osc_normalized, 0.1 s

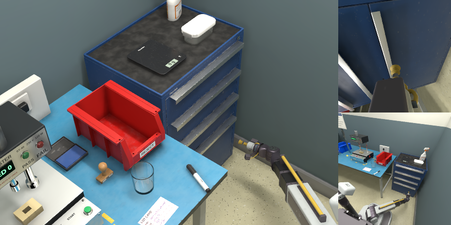R 697 -410 347, 98 0 -19, -19 -9 -98, 40. Camera -80 1001 2086, 48 -54 -69, -77 -64 -4

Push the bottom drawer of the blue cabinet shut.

[-0.019, 0.000, 0.018, 0.000, 0.008, 0.000, -1.00]
